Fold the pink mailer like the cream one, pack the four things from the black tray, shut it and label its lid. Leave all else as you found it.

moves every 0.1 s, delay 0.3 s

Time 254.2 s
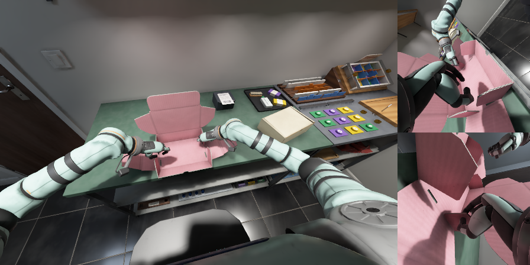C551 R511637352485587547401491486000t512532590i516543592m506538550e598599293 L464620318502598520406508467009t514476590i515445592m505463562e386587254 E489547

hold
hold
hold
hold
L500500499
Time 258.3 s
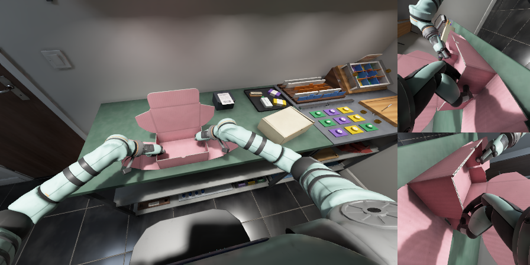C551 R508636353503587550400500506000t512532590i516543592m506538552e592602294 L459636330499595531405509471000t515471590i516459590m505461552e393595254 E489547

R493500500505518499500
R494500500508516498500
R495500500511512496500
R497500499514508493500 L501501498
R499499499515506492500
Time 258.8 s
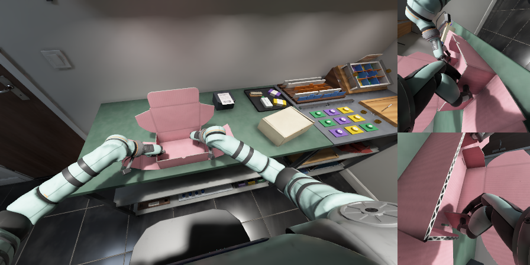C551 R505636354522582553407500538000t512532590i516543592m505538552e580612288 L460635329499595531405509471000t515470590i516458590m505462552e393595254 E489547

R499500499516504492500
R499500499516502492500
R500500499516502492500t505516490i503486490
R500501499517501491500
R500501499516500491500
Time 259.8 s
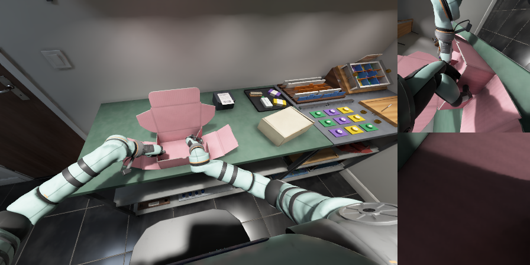C551 R504635355544540580412501548000t513532591i516543592m505538552e573617282 L460635329499595531405509471000t515470590i516458591m505462552e392595254 E489547

Lt500497499i500502499
Lt500501500i500499500
Lt500502500
Lt500503500i500498500
Lt500503500i499497500
Lt500507500i499490500m500501503
L500500499t500505501i499490501m500501504
Rt503516489 Lt500501501i499493501m500501509
Lt500498500
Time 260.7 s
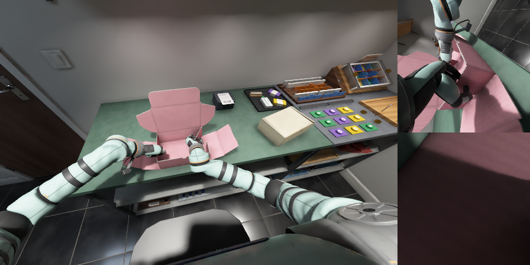C551 R504635355544540580412501547000t513532591i516543592m505538552e573617282 L460636329499595531405509471002t515473590i516455590m505462552e392595254 E489547

Lm500500511
Lm500500510
Lt500501500i500499500m500500510
L500502498m500499508
L500498498t500502500i500498500m500498507
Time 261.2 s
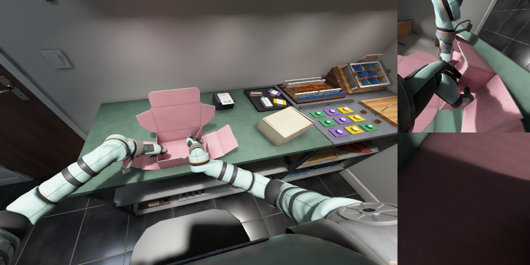C551 R504635355544540580412501547000t513532591i516543592m505538552e573617282 L460635329500595531405509471008t515475590i515446591m505463558e392595254 E489547

R501501499502501500500 L500488498
L498476499t500503500i500497500m500499504
L494464500501500500500m500500499
L487461501502500499500m500501495e487482499
L472471502504501497500
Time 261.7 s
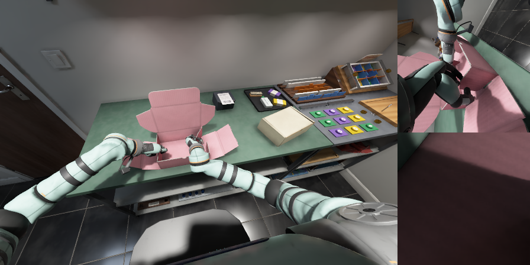C551 R504635355544541580412501548000t513532591i516543592m505538552e573617282 L460631329499595531405509471011t514477590i515444592m505462568e391592255 E489547

L460482503506501495500m500501496
L455487504507501494500
L454489504506501495500
L454491504506501495500
R501501500 L455495502506501495500
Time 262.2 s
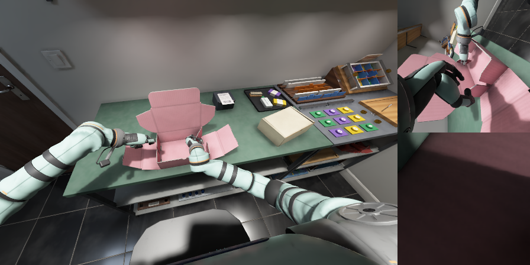C551 R504635355544541580412501548000t513532591i516543592m506538552e573617282 L448616330504593537405515473013t514479590i515442592m505463564e383585250 E489547

L456504498504501495500
L458513495503500495500
L460519493502500495500
L466519493501500495500
L482511495
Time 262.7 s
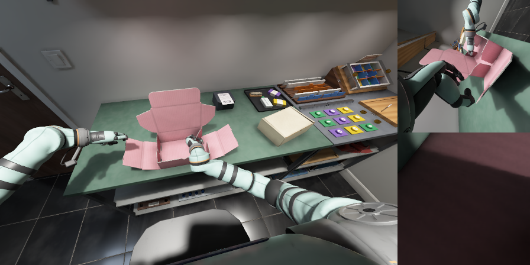C551 R504636355544541580412502547000t513532591i516543592m506538552e573617282 L420614331515587547407529477013t514479590i515442592m505464563e379585236 E489547

L496502498
L501499500
Rt503516488
Li499500501
Lt500503505i499495506m500500505
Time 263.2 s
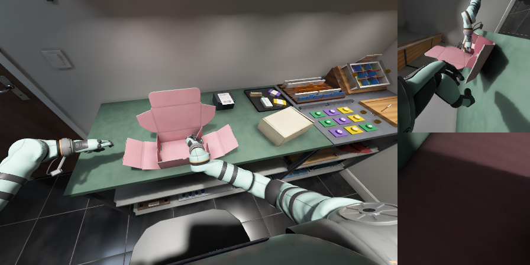C551 R504636355544541580412502547000t513532591i516543592m506538552e574617282 L408621329521585548409535478013t514479590i515442592m505464563e380588233 E489547

Lt500512512i500485512m499495521
Lt500522513i501475511m498475537
Lt500526507i503476505m498453535
Lt499519502i504486501m499457520
Lt498510500m500473506
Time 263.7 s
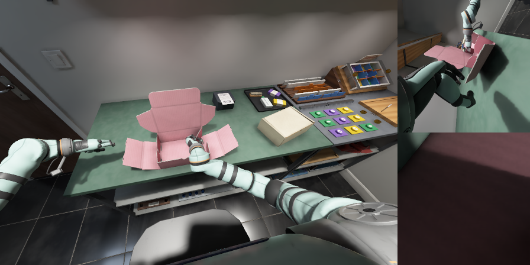C551 R504636355544541580412502547000t513532591i516543592m506538552e573617282 L408621329520585548409534477036t515491602i514426604m504458585e380588233 E489547

Lt499504500i502498500m500486500
Lt499502500
hold
L500507499501500500500
L500520499501500499500
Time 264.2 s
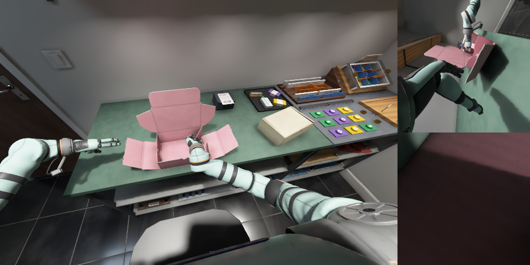C551 R504636355544541580412502547000t513532591i516543592m506538552e573617282 L408621329520585548409534477080t513510603i518411604m503412606e380588233 E489547

L500528500500500498500
L500529500500500498500
L507519501501500496500
L519504503502500493500
L527495504502500492500
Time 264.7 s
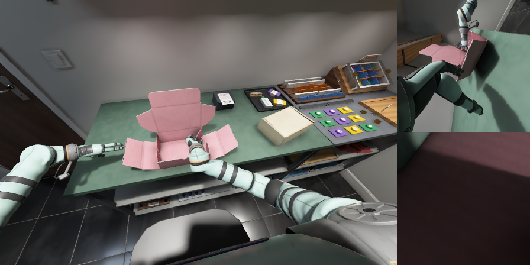C551 R504636355544541580412502547000t513532591i516543592m506538552e573617282 L408631329522585549410536478080t513510603i518411604m503410606e383592234 E489547

L529493505502500492500
L528493505502500491500
L528492505502500491500
L529493506502500491500
L531494506503500490500
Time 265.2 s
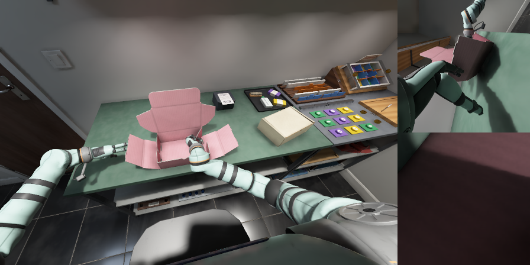C551 R504636355544541580412502547000t513532591i516543592m506538552e573617282 L421632332535578552416551480080t513510603i518411604m503410606e390601235 E489547

L533494506503500490500m501500500
L534495506502500492500t500498501i500502501m501502500
L532495506501500495500
L530496506501500497500t500496501i500501500m500500499
L527496505501500498500i500502501e508504506
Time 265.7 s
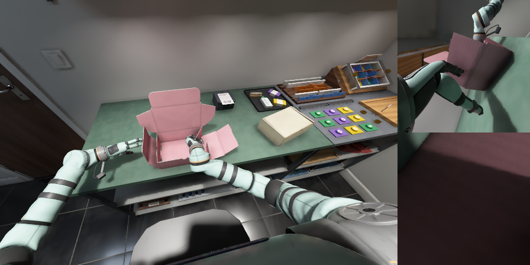C551 R504636355544541580412502547000t513532591i516543592m506538552e573617282 L437629335547569555426565482080t513510603i518411604m503411606e397607237 E489547

L524496504t500492502i500503501m500501500
L521497504500500501500t500485502i500508502m500506501
L520498504500500502500t500476501i500514502m500509501
L518500503499500504500i500512502
L515502503498500506500t501479497i500513500m500508500
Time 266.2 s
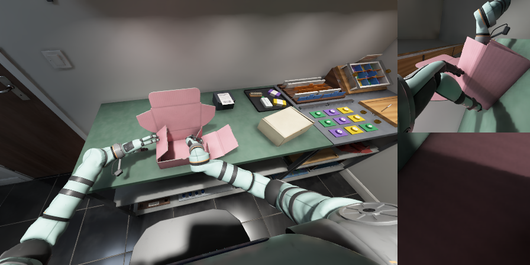C551 R504636355544541580412502547000t513532591i516543592m506538552e573617282 L453627338550566556429568483072t513501606i517418606m504413605e403611241 E489547

Rt502517488i503487491 L512503502498500508500t501487496i501513497m500513498
L510504502498500511500t500513499i501499497m500507500
L510505502497500513500t501518499i502492497m500501500
L508506501496500514500t502514499i502494498m500500501
L505506501497500513500i502496499m500501500
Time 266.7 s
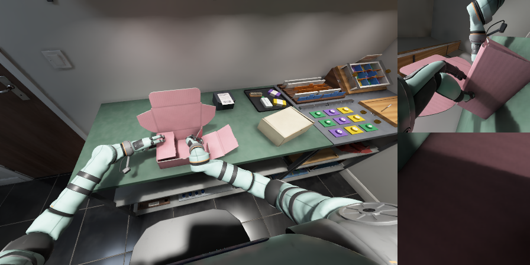C551 R504636355544541580412502547000t512532591i516543592m505538552e574617282 L460628340541574554421558481040t511484604i517434606m504429605e401608245 E489547

L502507500497500511500t500501500m500501500
L501508499497500510500t500494501i500502501m500503500
L501509500497501512500m500504500
L501510500497501514500t500494500i499503501m500500499
L500511500496500515500t500496500m500499500
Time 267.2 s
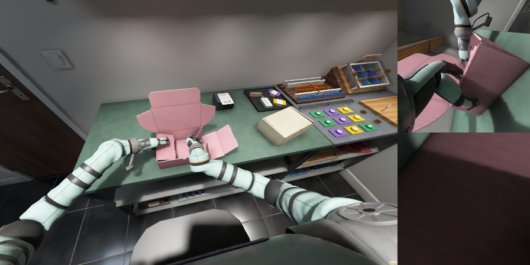C551 R504636355544541580412501548000t512532591i516543592m505538552e573617282 L461633340523584549410538478056t513496604i518426604m504429605e397602251 E489547

L499510500496499515500t500496500
L499510500497500514500t500496500
L499507499498500510500t500496500
L498502499499500506500t500496500
L497500500t500491500
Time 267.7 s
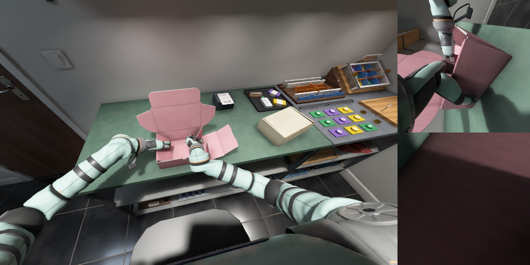C551 R504636355544541580412501548000t512532591i516543592m505538552e573617282 L460639340502590544404513476048t513489604i517427605m504429605e397598256 E489547

L496500500t500497500i500504501m500502500
L496499500t500492498i500509500m500505499
L496499500t501484496i500516499m500508499
L496499500t502478493i500519497m500509498
L496498499500500499500t502484494
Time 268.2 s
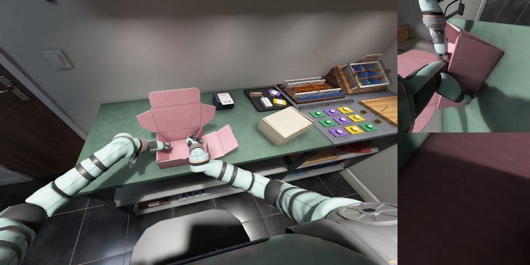C551 R504636355544541580412501548000t512532591i516543592m505538552e573617282 L459640340495590543403506477038t513481604i518429605m504430605e397597258 E489547

L497497499501500496500t502482493i499518496m500510498
L498497499502500492500
L499498499502500490500t501483493i499519495m500510498
L499497499502500490500t502482493i500518495m500509498
L499497499503500490500t502480492m500508498
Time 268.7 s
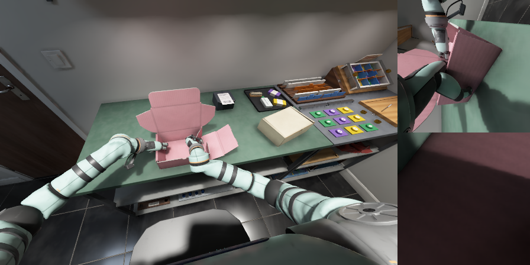C551 R504636355544541580412501548000t512532591i516543592m505538552e573617282 L457640340500590544403512477018t514470602i518439605m504439604e396597256 E489547

L500497499503500490500
L500497499502500492500t502479491m500508498
L500497499502500494500
L502497499501500500500t503478491i499513496m500508498
L503497499499500507500
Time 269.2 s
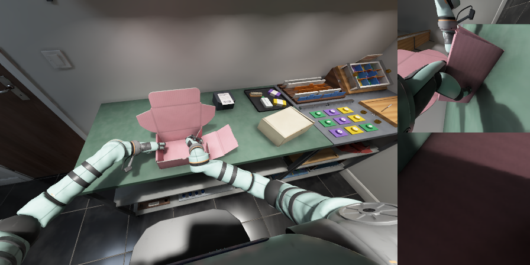C551 R504636355544541580412501548000t512532591i516543592m506538552e573617282 L457640340515587547407529477011t513469602i518445604m504443604e396600251 E489547

L503498499499501508500
hold
hold
L502498499500500499500
L501498500501500495500
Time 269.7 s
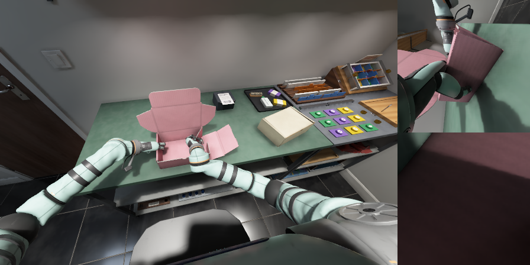C551 R504636355544541580412501548000t512532591i516543592m505538552e573617282 L457640340510588546405523477008t514467603i518447604m504445605e396599253 E489547

L501498500502500492500t502476488i499513495m500508497e501504495
L502498500501501499500i499511496
L503498500499501508500
L503498500499500507500t503476488
hold
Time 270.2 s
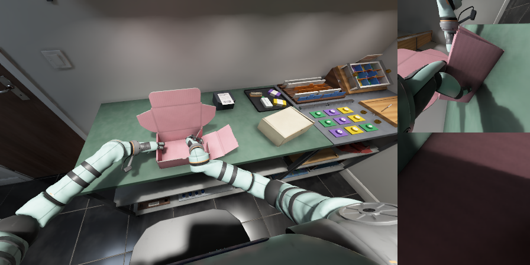C551 R504636355544541580412501548000t512532591i516543592m505538552e573617282 L457640340514587546406527477005t513467603i518451604m504448604e395599253 E489547

hold
L502498498502501494500
L501498498503500490500
L502498499501500498500
L503498500499500508500t503478489e496489510
